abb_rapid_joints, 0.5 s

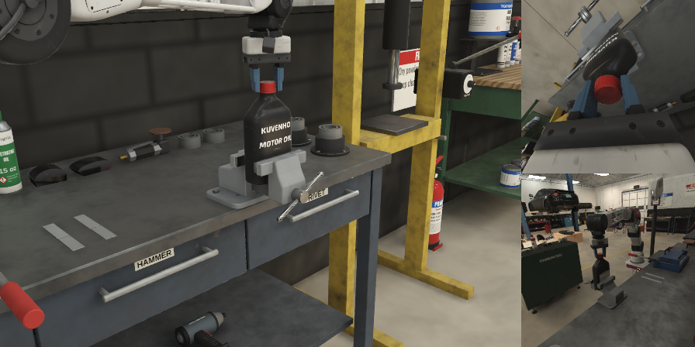R joints -18 44 2 48 0 86 138, 1101 352 281, -1 0 -100, -87 49 0, 39. Camera 328 -473 460, 64 70 -32, 74 -68 -2
MoveAbsJ [-18.0,43.9,2.1,48.1,0.1,86.2,137.6], vmax, fine, tool0;
g_MoveTo 38.9;

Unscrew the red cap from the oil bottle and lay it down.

MoveAbsJ [-18.0,43.9,2.2,48.0,0.0,86.2,123.1], vmax, fine, tool0;
g_MoveTo 0.3;
